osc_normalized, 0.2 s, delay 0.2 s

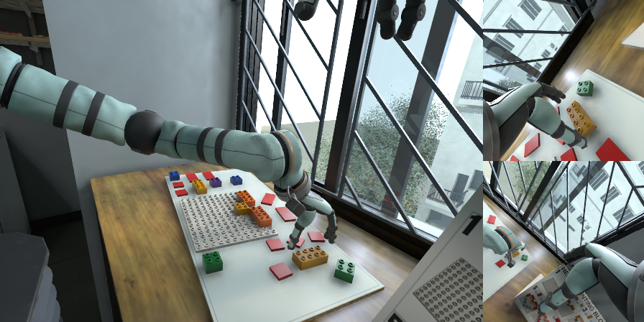R 470 -172 403, 0 0 -100, 100 0 0, 81, tips 13 -10 103, 18 89 104, 3 90 105. L 621 -37 60, 0 1 -100, -99 13 0, 75, tips 13 5 105, 20 -83 106, 5 -83 105. Camera 296 -316 356, 47 82 -33, 88 -48 5

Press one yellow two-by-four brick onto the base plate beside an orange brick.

[0.000, 0.000, 0.000, 0.000, 0.000, 0.000, -1.00, 0.000, 0.000, 0.000, 0.000, 0.000, 0.000, 0.000, 0.000, 0.000, 0.001, -0.001, -0.005, -0.003, 0.005, 0.007, -0.87, 0.000, 0.000, 0.000, 0.000, 0.000, 0.000, 0.000, 0.000, 0.000]
